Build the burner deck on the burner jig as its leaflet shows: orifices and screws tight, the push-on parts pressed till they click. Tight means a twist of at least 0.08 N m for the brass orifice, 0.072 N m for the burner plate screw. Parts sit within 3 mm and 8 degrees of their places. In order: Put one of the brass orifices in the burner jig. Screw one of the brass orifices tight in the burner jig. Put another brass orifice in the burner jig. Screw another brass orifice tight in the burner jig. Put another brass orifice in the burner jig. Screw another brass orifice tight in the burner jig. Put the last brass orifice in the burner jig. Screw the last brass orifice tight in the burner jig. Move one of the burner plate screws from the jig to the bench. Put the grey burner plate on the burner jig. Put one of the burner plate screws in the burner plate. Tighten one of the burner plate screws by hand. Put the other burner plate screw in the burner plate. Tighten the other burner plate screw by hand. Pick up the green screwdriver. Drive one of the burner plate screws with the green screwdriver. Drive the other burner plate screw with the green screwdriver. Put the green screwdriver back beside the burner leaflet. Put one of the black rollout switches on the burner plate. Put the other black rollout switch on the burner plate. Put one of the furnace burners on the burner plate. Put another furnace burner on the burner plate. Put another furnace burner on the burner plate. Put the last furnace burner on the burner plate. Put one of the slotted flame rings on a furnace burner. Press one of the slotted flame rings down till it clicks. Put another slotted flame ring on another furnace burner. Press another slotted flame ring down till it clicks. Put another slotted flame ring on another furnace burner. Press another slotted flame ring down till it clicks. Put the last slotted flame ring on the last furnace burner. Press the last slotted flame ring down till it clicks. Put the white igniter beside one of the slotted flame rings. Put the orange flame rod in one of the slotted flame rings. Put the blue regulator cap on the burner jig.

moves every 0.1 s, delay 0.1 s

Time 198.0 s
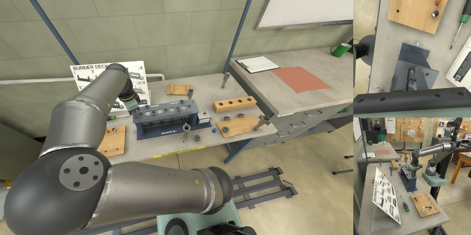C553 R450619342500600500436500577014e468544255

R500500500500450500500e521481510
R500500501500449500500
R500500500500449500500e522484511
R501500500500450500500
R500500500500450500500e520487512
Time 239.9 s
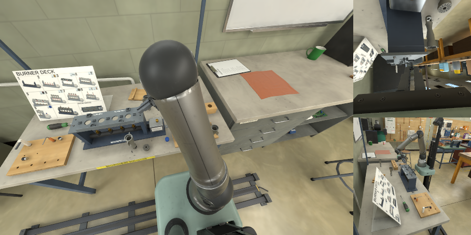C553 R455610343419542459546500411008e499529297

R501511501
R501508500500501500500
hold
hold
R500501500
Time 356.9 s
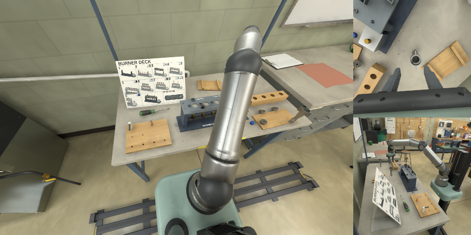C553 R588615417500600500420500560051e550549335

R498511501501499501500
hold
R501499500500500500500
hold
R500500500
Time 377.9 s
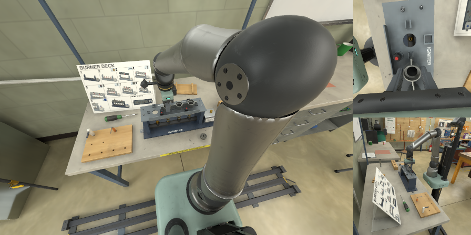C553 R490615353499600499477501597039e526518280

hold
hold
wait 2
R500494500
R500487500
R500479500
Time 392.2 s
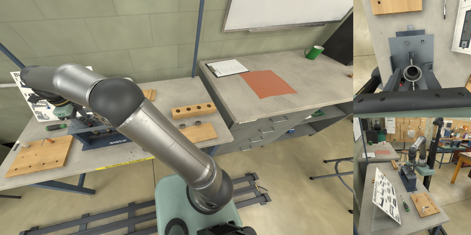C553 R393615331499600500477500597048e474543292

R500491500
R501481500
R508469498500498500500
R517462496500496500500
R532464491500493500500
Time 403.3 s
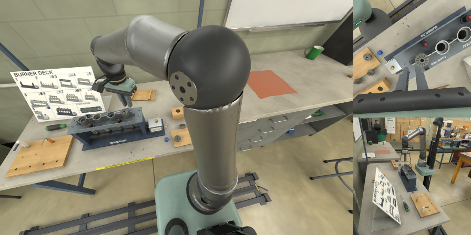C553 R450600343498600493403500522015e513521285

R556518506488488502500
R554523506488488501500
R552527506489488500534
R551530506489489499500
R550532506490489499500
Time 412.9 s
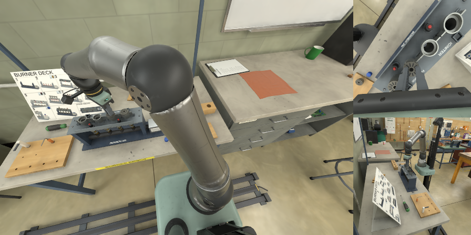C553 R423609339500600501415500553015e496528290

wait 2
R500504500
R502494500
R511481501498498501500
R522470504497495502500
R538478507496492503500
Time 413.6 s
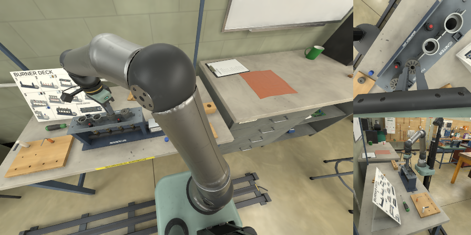C553 R426605339500600499415501552015e498527289

R550492508494489504500
R556501508493488503500
R556506508492488502500
R556510509492488502500
R556512509493489502534
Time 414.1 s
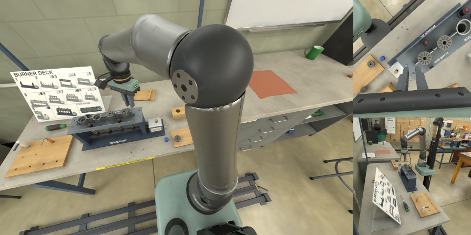C553 R452601343495599487406500534015e514521286

R556514508493489502500
R555516508492488501500
R554518509492488501500
R554519509493489501500
R555521508493489500500
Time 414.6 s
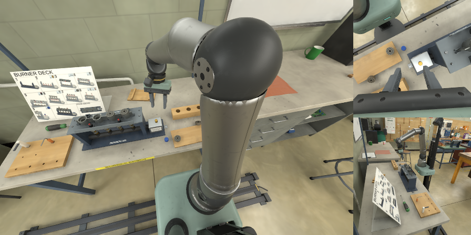C553 R483609348496596472401499513049e521521288

R554522508493489499500
R553523508493489499500
R552525508493489499500
R550528508493489499500
R548531508494490499500
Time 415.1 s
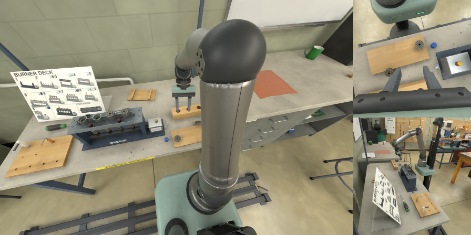C553 R513622353503591459400500492049e523524299

R544534507495491499500
R536535506496493499500
R522529503497495499500
R510520501
R503510501
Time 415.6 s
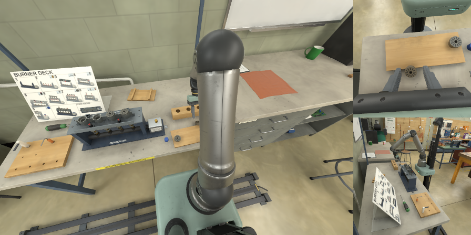C553 R534639356511586451403499477049e524532315

hold
hold
hold
R500506500500500499500
R500513500
R500520500501499499500e493507509
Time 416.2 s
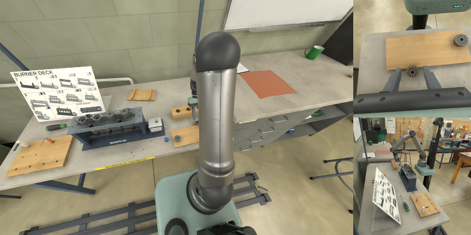C553 R535643357512586451403500476049e523533317

R500523500
R500519500
R501512500
R500506500
hold
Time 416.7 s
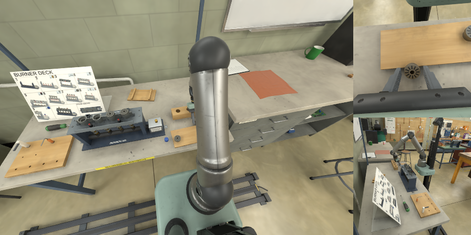C553 R535653357513587452403501475049e521537322

hold
R500499500500500500460
R500499500500500500460
R500500500500500500460
hold
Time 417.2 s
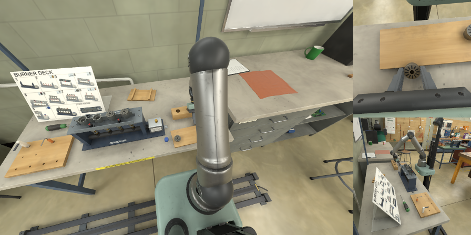C553 R535653357513587452403501475036e521537323

hold
hold
R500491500
R498481500
R487470498502502500500
R474462496503504500500
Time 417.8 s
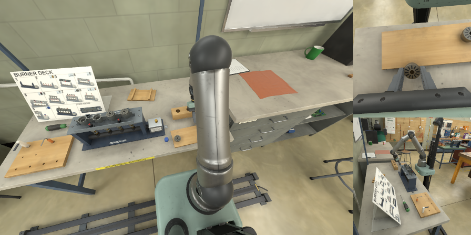C553 R535649357513587452403501475035e521535320

R463461493504504501500
R456465492505505502500
R451468491505506501500
R449470491506506501500
R448473492506507501500
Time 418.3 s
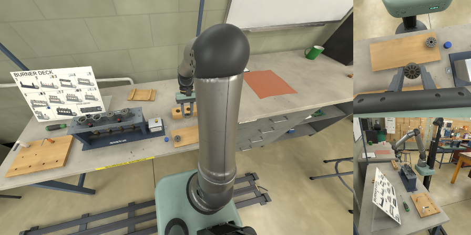C553 R514629353508591459401502484035e520526303

R449474491506507501500
R447475492506506501500
R447476491506506501500
R446478491506507501500
R446479491507507501500
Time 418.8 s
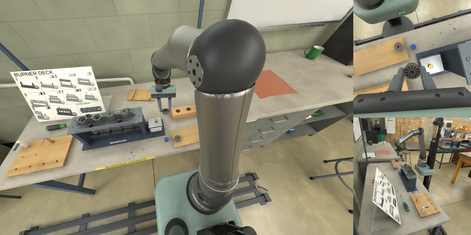C553 R485615348503595470400502497035e519522291

R446480491507506501500
R446481491507507500500
R445483491507507500500
R445484491507506500500
R445485491507507500500
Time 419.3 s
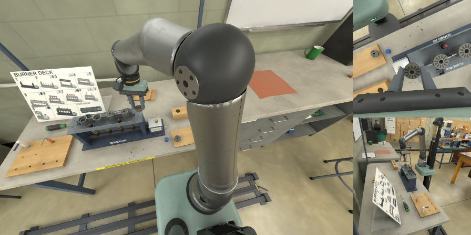C553 R454604343499599483401501510035e513522288

R444487491507507499500
R443489490507507499500
R444493490507507499500
R447500491507506499500
R452507492506506499500
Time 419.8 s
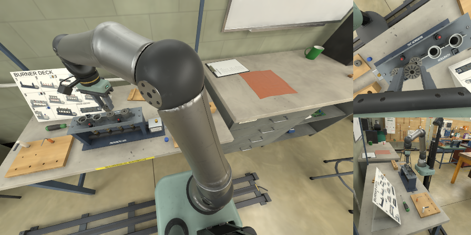C553 R423597337500600497403501524035e498527290

R468512494504504500500
R485514498
R496509500
R499504500500500500500
hold
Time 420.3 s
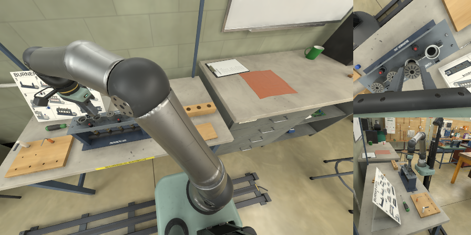C553 R408602334501600503404500529035e487533291

hold
R502506501
R502512502500501500500
R501513502
R501512501
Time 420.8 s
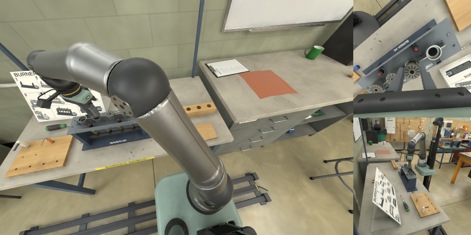C553 R408605335501600503405500530035e487533291

R501510500
R500507500
R500504500
hold
hold
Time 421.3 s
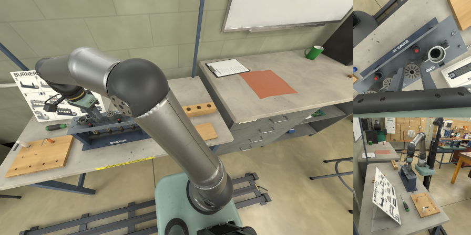C553 R409610335501600503405500530035e486534291

R500501500500500500510
R500501500500500500508
hold
hold
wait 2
R500497500
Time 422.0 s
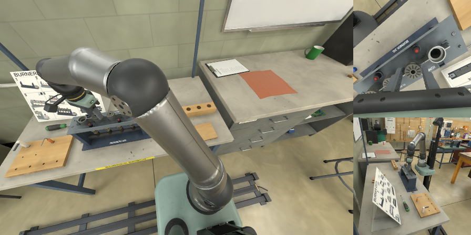C553 R409610335501600503405500530043e486534291

R500494501499500500500
R500493501498500501500
R500495500497500501500
hold
R500499500
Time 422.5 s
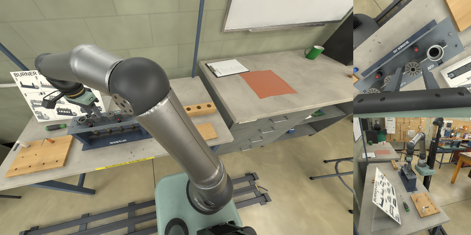C553 R409607335500600500405500530043e487534292

hold
R500499501500500500472
R500500501
hold
hold
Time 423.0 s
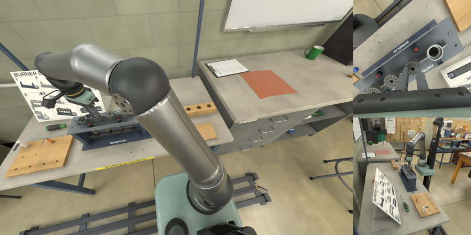C553 R409607335500600500405500530015e487534292

R500501500
R500504500
R500505500
hold
hold
hold
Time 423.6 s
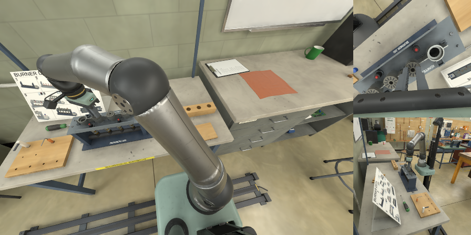C553 R409608335500600500405500530016e487534292

hold
R500503500
R500506500
R500509500
R500512500
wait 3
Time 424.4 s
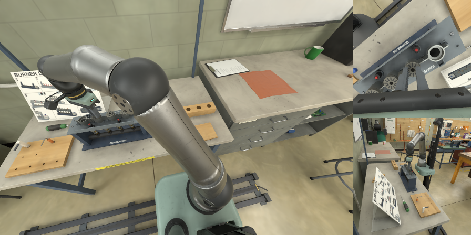C553 R408609335500600500405500530016e486534293

R500502500
R502492500500501500500
R513478499501506500500
R528469498501513500500
R544480496500521500500
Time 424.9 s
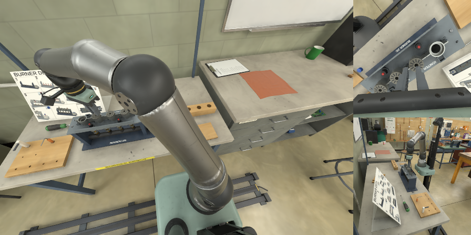C553 R413602335500600500407500537015e489532291

R556495496500527500500
R561505496500529500500
R561511496500530500500
R560516496499529500500
R560519495499528499534
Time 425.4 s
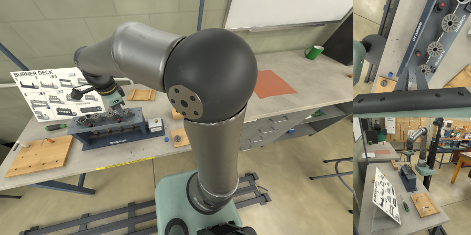C553 R444603333499600500438499579015e511521280

R558521496500528499500
R557523496500527499500
R556526496500526500500
R555529496500526500500
R553531495500526499500
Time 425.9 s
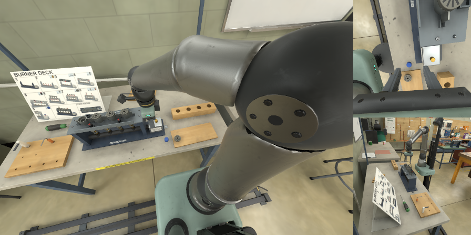C553 R477616331499600500487500599049e529517271

R550534496500525499500
R545538497500521500500
R538540498500517500500
R523533498500511499500
R510523499500505499500
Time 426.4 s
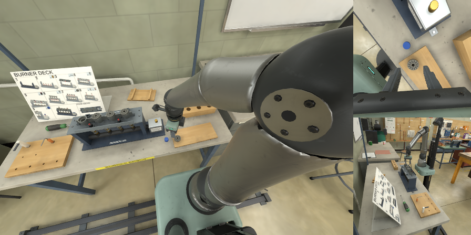C553 R501637329500600500527501596049e534517269

R504511500
R501503500
hold
R499500500500500500500
R500501500
R500506500
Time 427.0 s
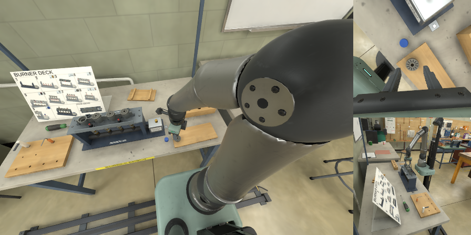C553 R502641329500600500529500596049e531517273

R500512500
R500519500500501500500
R500523501
R500519501
R500512500
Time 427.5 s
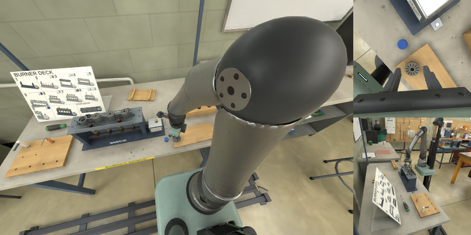C553 R502649329500600500530500595049e525518279

R500506499
R500502500
hold
hold
R500499500500500500460
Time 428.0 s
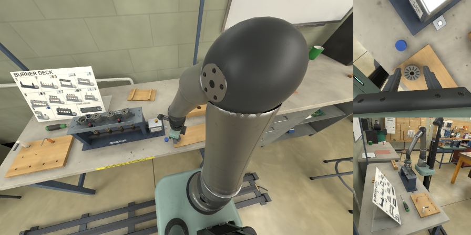C553 R502652329500600500530500595049e522519282

R500500500500500500460
R500500500500500500460
R500500500500500500490
R500500500500500500490
R500500500500500500490
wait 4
R500492500
R498481500
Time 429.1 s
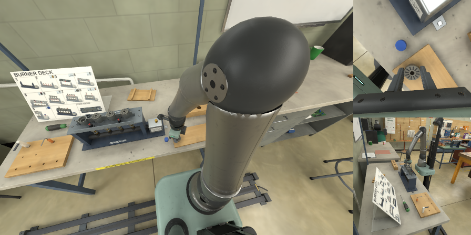C553 R502652329500600500530500595036e523519282

R493466500500499501500
R485454500500498500500
R475451501500496500500
R466454501500495500500
R458458501499494500500
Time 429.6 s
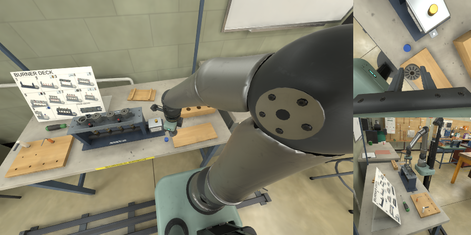C553 R496633329499600500527500596036e533517269

R454462501499494500500
R450467502500494500500
R449470501500493500500
R447473501500492500500
R446475502500493500500
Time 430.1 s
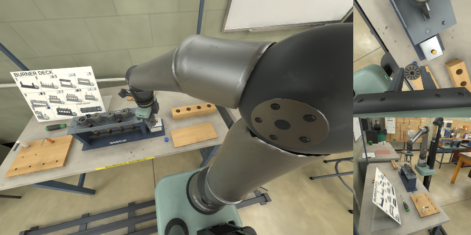C553 R470612330500600500515500599036e529517271

R445478502500493500500
R444480501500492501500e466507513
R443482501500492501500
R443484501500492500500
R443487503500492500500
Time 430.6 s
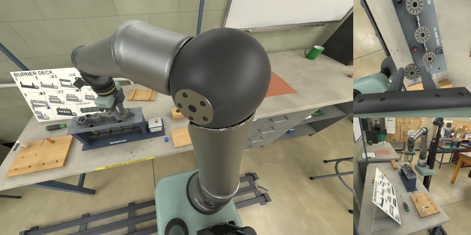C553 R439599330500600500500500600036e511521279

R442490502500492501500
R441493501500492501500
R441498502500492501500
R444506501501493501500
R451513502501494500500
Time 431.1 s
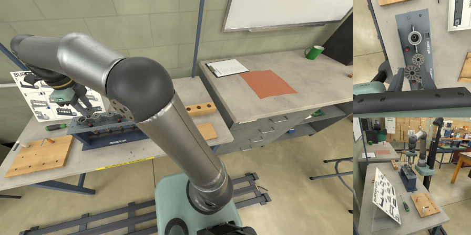C553 R407594331500600499485501599036e486533288

R468517501500495500500
R485517501
R496509500
R499503500
hold
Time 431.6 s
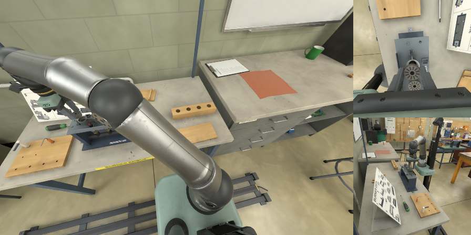C553 R391602331500600500478500598036e473544292

hold
hold
R501507501500500501500
R502513502
R502514501
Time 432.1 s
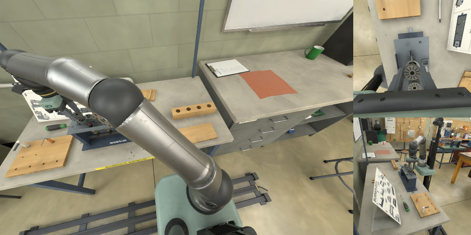C553 R392604331500600500478500598036e473544292

R501512500
R500510500
R500508500
R500504500
hold
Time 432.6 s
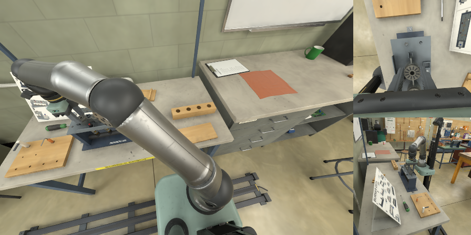C553 R392610331499600500478500598036e473543292

hold
R500501500500500500510
R500501500500500500508
hold
hold
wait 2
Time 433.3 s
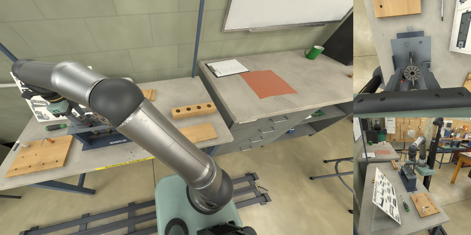C553 R392610331499600500478500598046e473543292

hold
hold
hold
R501498500
R502495501
R502494501
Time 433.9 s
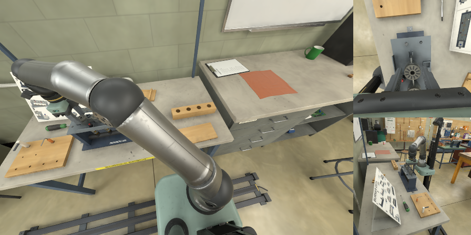C553 R392609331499600500478500598044e474543292

R502494500
hold
hold
R500501501500500499471
hold
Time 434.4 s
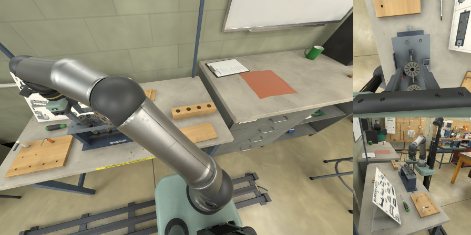C553 R393607332500600500478500598043e475543292

hold
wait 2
R500502500
R500504500
R500504500
hold
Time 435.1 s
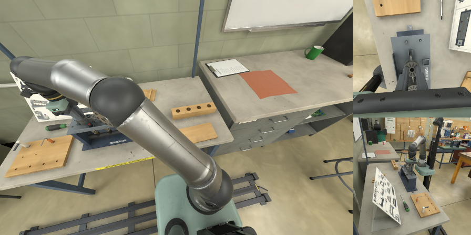C553 R393608332500600500478500598015e474543292

hold
R500504500
R500507500
R500510500
R500512500
R500512500
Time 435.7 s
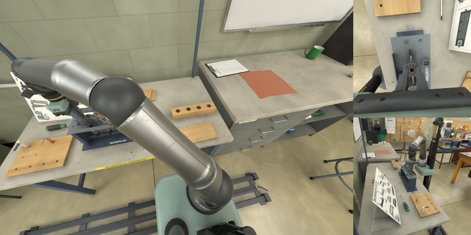C553 R393609332499600500478500598015e474543292

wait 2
R500506500
R500499500
R500486500
R500473500
R500475500
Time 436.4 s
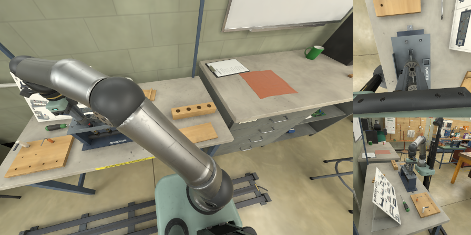C553 R393606332500600500478500598015e474543292

R500485500
R500493500
hold
hold
hold
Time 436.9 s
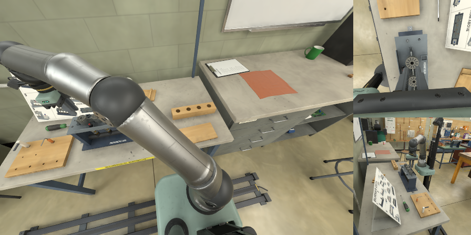C553 R393598332500600500478500598015e474543292

B500501500
B500505500
B500513500
B500523500
B500533500
B499541500
